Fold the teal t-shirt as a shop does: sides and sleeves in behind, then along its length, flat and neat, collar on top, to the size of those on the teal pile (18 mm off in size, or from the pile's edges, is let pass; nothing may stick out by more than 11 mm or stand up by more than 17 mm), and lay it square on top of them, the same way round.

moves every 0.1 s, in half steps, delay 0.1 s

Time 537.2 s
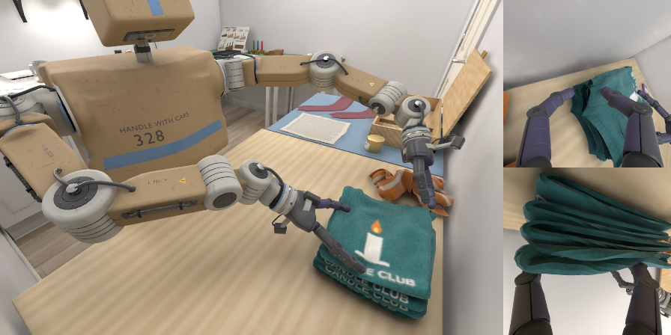C534 R551596330587547485518499598126t500425646i500574646e436562318 L601592349490556417432436465039t500529646i500473646e557541441

L495500510495490514500t500495499i500507499
L495502510495490516500t500499500i500498501
L496504508497490516500t500501500
L496504506497492514500t500502500
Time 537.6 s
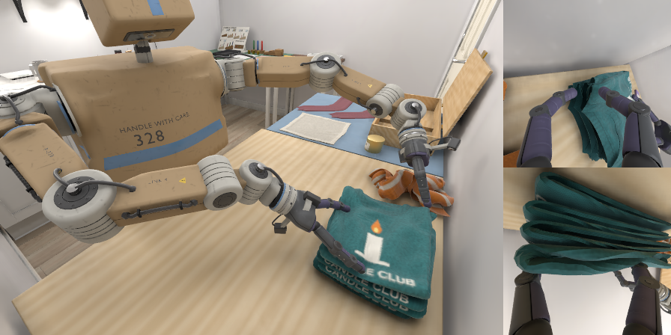C534 R551596330587547485518500598126t500425646i500574646e436562318 L601593351491552415442428462035t500527646i500475647e557542444

Ri500498502 L496502506497494510500t500501500
L496500506498494508500
hold
Ri500497501
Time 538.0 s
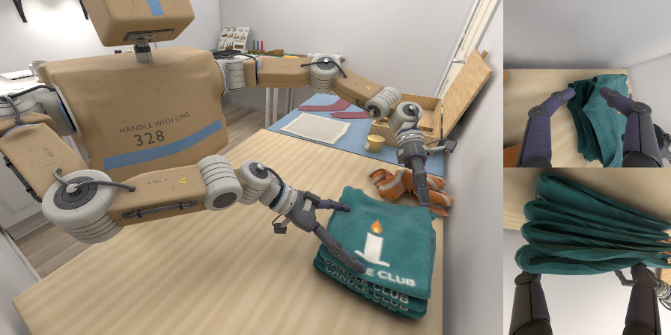C534 R551596330587547485518500598126t500425646i500574647e436562318 L601593351491550414448424461038t500528646i500473647e558544446

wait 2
L494496498t500504500i500496500
L492496496
L488494493
Ri500498500 L485492491
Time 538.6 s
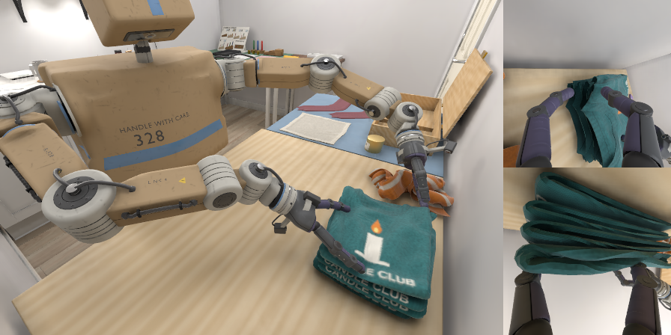C534 R551596330587547485518499598126t500425646i500574647e436562318 L601594351491550414448424461044t500531646i500470647e558543446

L485492491
L485492491
L485492489
L487494489
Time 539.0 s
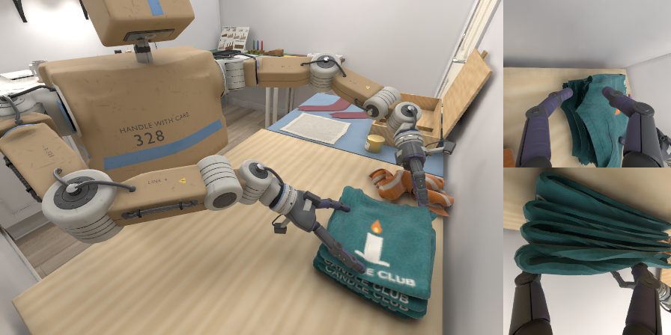C534 R551596330587547485518500598126t500425646i500574646e436562318 L598593348491550414448424461046t500531646i500469647e558542446

L487494491
Ri500497501 L486492493
L488490493
L488492493500502498500
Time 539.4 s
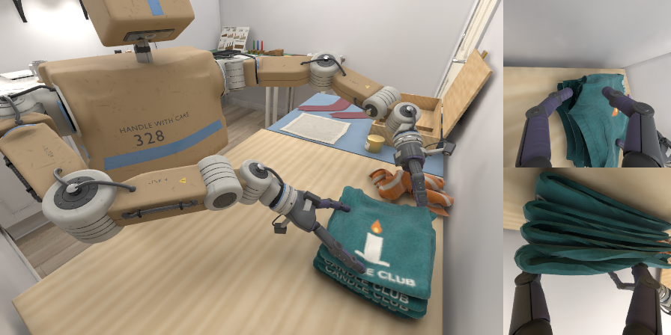C534 R551596330587547485518500598126t500425646i500574646e436562318 L596592346491550414448424461046t500532646i500469647e557541445

L490492493
L490492493500500500500
Ri500498502 L490492493
L490492493
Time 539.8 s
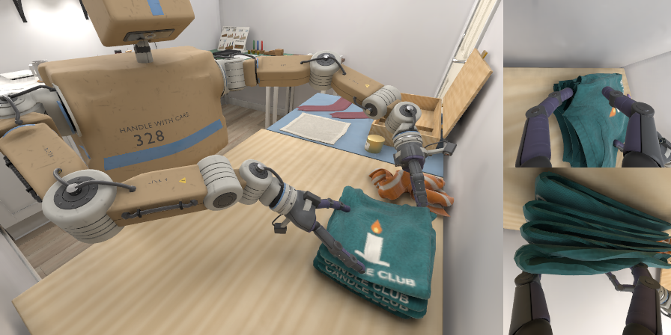C534 R551596330587547485518500598126t500425646i500574646e436562318 L595591345491551414448424461046t500532646i500469647e557540445

L490494495
Rt500500499i500497501 L490496495
L490498493
Rt500499500 L490498493
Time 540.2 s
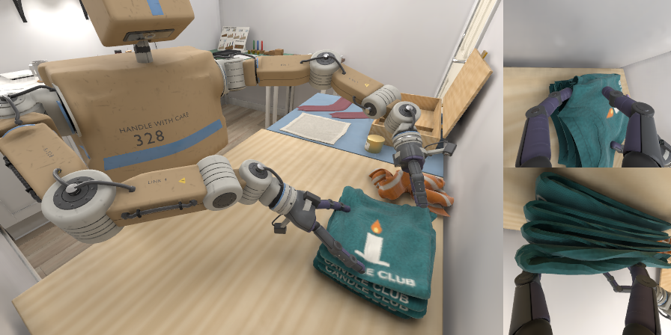C534 R551596330587547485518499598126t500426646i500574647e436562318 L594591343491550414448424461046t500532646i500469647e557540444

Rt500500501 L490498493
L490498495
L490498495
L490500495
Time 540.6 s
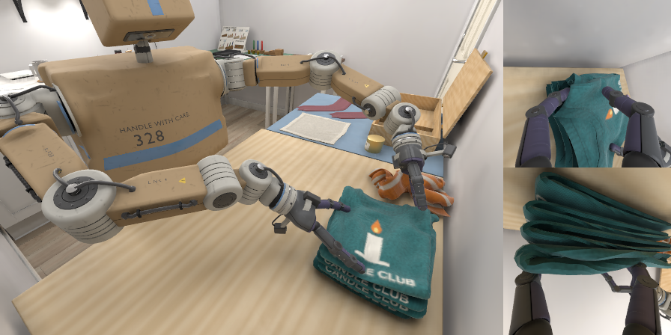C534 R551596330587547485518499598126t500425646i500574647e436562318 L593591342491551414448424461046t500532646i500469647e557540443

L490500495
L492502496
Rt500500499i500498500 L492500498
L494500500i500499500
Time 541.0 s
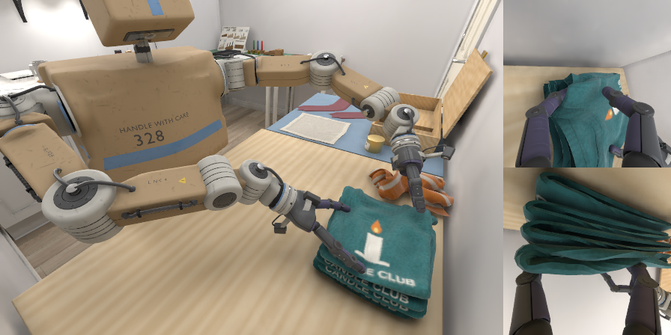C534 R551596330587547485518500598126t500425646i500574647e436562318 L592592341491550414448424461045t500532646i500470647e557540443

Li500498500
hold
Rt500500501i500498501 L496498500i500497500
Li500496500
hold
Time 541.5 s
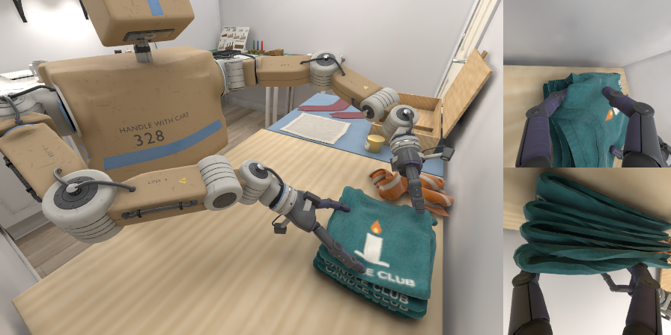C534 R551596330587547485518500598126t500425646i500574646e436562318 L591592341491551414448424461044t500532646i500471646e557541443

hold
L496498502i500496501
Ri500498501 Li500495501
hold
L494496504
Li500495501
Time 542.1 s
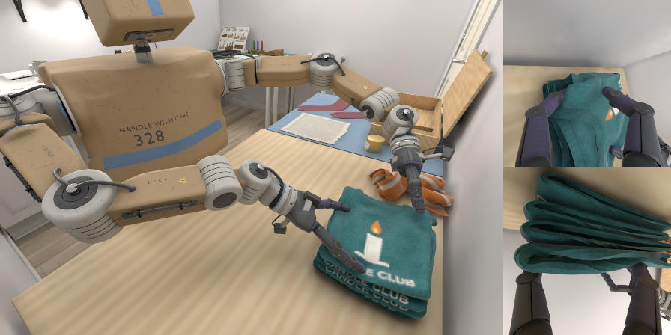C534 R551596330587547485518500598126t500425646i500574647e436562318 L591592341491550414448424461045t500532646i500470646e557540443

L492498504i500495501
L492498504
L492498506i500495501
L492498506
